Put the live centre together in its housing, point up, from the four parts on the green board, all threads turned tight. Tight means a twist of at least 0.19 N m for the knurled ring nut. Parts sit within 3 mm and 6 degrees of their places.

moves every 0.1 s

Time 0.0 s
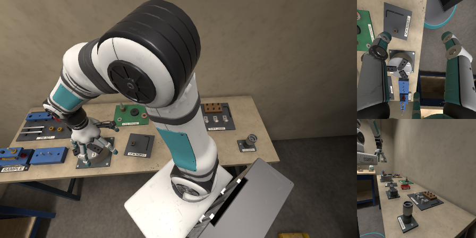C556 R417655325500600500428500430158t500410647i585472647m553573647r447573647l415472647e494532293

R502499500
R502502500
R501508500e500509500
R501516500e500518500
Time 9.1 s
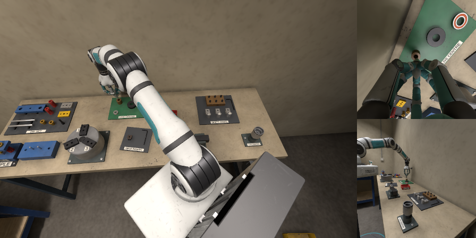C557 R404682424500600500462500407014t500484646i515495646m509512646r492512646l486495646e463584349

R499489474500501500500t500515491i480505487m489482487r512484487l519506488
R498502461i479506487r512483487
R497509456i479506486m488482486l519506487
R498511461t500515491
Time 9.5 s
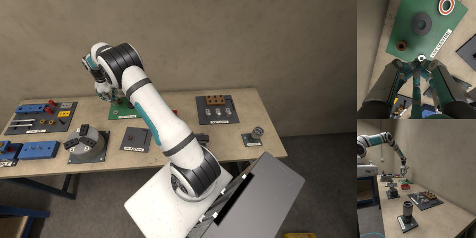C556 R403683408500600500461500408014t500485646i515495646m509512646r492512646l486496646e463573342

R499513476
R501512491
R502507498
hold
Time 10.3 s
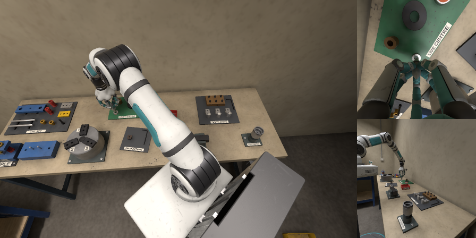C556 R402690404500600500461500408014t500485646i515495646m509512646r492512646l486496646e462573340

R501511501
R502510500
R501508499
R501504499
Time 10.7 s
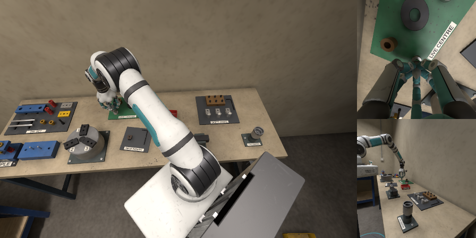C557 R402695404500600500461500408014t500485646i515495646m509512646r492512646l486496646e461576341

hold
hold
Rl519505488
hold
R501499500
hold
R502500500
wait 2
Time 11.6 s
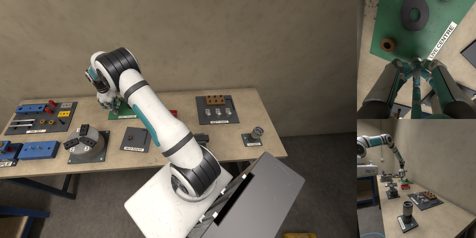C556 R402695404500600500461500408014t500485646i515495646m509512646r492512646l486495646e460576342

R501499500t500512494i484504491m491486491r509487491l514504492
Rt500504498i494502497m497495497r503495497l505501497
R501500500t500499500i501500500m500501500r500501500l499500500
R501502500
R501506500t500499500m500500499r500501500
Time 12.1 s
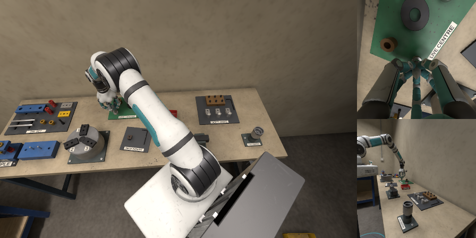C556 R402695404500600500461500408017t500483647i516495646m510513646r491513646l484495646e460576342

R501510499i500500499m501500500l500500499
R500515499t500497499i503499499m502502499r498502499l498499499
R500519499t500493500i507497500m505506500r495506500l493497500
R501518499t500489500i512496501m507510500r492510500l488496501
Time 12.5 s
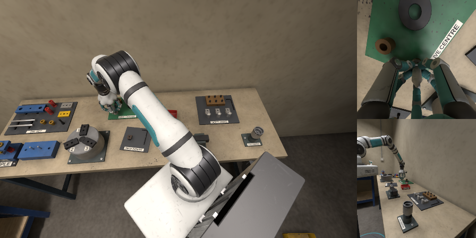C556 R402700404500600500461500408023t500479646i518494644m512515645r489515646l482494645e459579343

R501521499t500489500i513495502m507511501r492510500l487496501
R500515500t500495500i507498502m504506501r496505501l492497501
R501506500t500500501i501500501m501501501r499501501l499499501
R502503499t500501500i499500500m499499500r500499500l501500500
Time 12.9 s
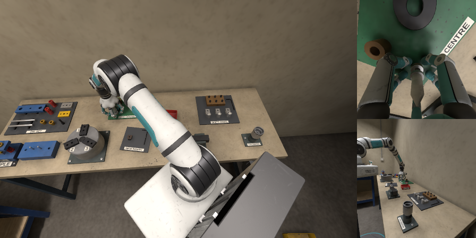C556 R402706404500600500461500408042t500471646i528491646m517524646r483523646l472491646e458583344

Rt500507497i489503496m493491496r506491496l511503496
Rt500514494i481506491m488484491r511484491l519506491
Rt500514494i480507491m488483491r511484491l519506491
Rt500495503i507498504m505506504r495507504l492498504
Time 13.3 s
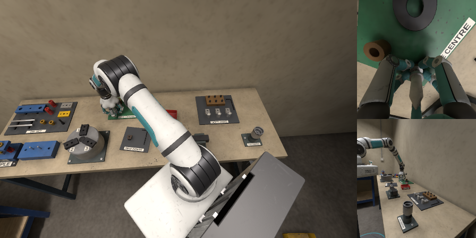C556 R402707404500600500461500408024t500478643i520493643m511516643r489515642l481494643e458584344

R501498498t500492504i509498504m506508505r494510505l490497505
R501496498t500491504i509498504m507509504r493510505l489497504
Rt500493503i508498503m506508503l491497503
R502499500i502500501l495498502
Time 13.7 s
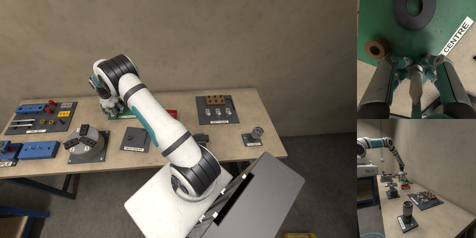C556 R402706404500600500461500408043t500470647i528491647m517524647r483524647l472491647e458583344

Rt500502500i498501500m500500501r501499500l502501500
Rt500507499i493502499m496494499r504495499l506502499
Rt500508499r504494499l507502499
Rt500507499i494502499m496494499r504495499l506502499
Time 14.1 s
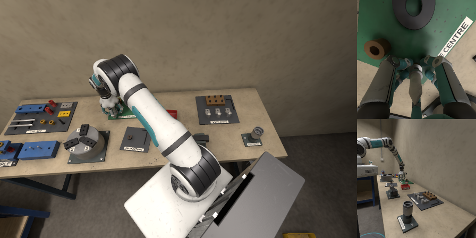C556 R402706404500600500461500408036t500475647i523492647m516522647r485521647l475492647e458583344

Rt500501500i495502500m496494500r503496500l505501500
Ri496501500m497495500r503496500l505501500
Rt500503499i497501499m498497499r502498499l503501499
Rt500510495i490503494m494491494r506492494l510503494
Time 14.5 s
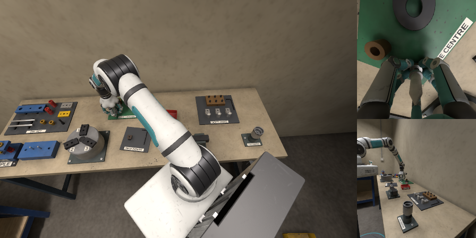C556 R402706404500600500461500408028t500476647i520493647m513518647r488517647l479493647e458583344

Rt500515493i482506489m490486490r510486490l517506490
Rt500515492i480506487m489485488r511484488l519506488
R501498499i481506488m489486489r510485489
R501494499i482506489m489486490l519504489
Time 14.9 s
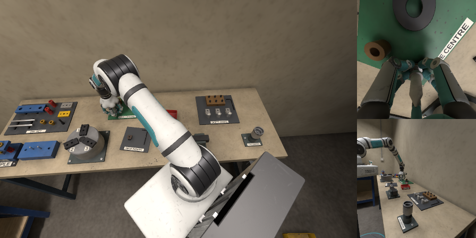C557 R402706404500600500461500408023t500479646i519494645m511515645r489515645l481494646e458583344

R501490500m490487491
R501485500r511486490
R501482500
R501478500
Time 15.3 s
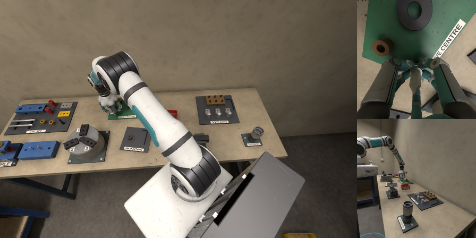C556 R402701404500600500461500408024t500479646i519494645m511515645r489516645l481494646e459579343

R501474500
R502477500
R502485500
R501493500
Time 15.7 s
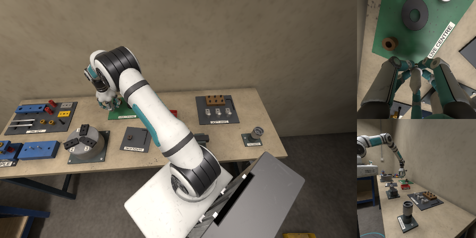C556 R402693404500600500461500408023t500479646i519494645m511515645r489516645l481494646e461575341

hold
R501498499
hold
hold
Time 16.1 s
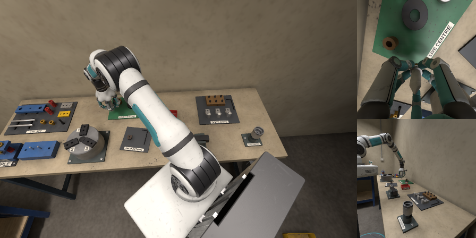C556 R402692404500600500461500408023t500479646i519494645m511515645r489516645l481494646e461574341

R501497500
R501492500
R502485500
R505472501
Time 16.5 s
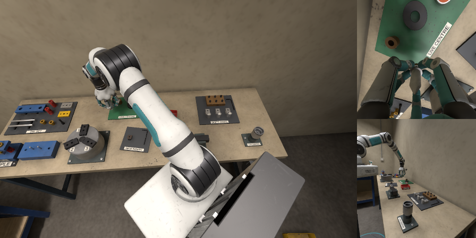C557 R402688404500600500461500408023t500479646i519494645m511515645r489516645l481494646e462573340

R510462503501501501500
R523459508505504503500
R536463512509506505500
R544469514511507506500t500515492i483507490m490488492l519504489
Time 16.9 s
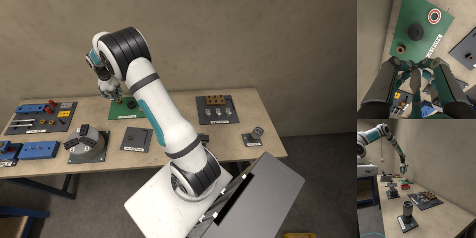C556 R413672408495599510455506411023t500479646i519494645m511515645r489516645l481494646e471559335

R548475516511507506500
R549478517511507506500
R549478517512507506500
R550478515512507506500
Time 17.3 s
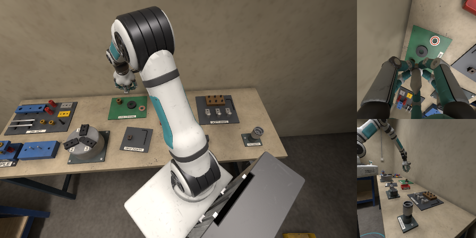C556 R434662416487595528445517418024t500480646i519495645m511516645r489516645l481494645e485546328

R550478514512508506500
R551480514512508506500
R552482512512507506500
R553484510512508506500
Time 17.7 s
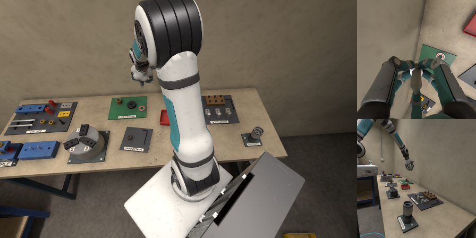C556 R456654422483587546434525429024t500480646i519495645m511516645r489516645l481494645e497538319

R553486509511508506500
R554488507507508503500
R555489506503509500500
R555490504501510499500
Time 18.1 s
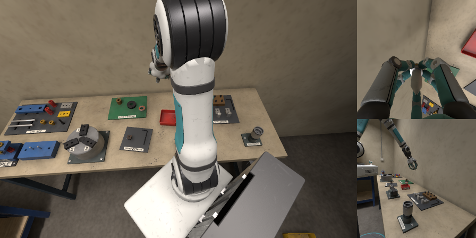C556 R479649425486582556425528441024t500480646i519495645m511516645r489516645l481494645e506535313

R555493502500510498500
R556495501500510498500
R556496499500510498500i482505490m489487491
R556497497500509499500
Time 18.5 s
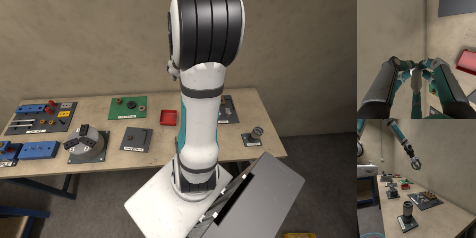C556 R504647425496582557417530452024t500480646i519494645m511516645r489516645l481494645e511533310

R556498497500509499500
R556499497500510498500
R556500496500510498500
R556499496500509498500
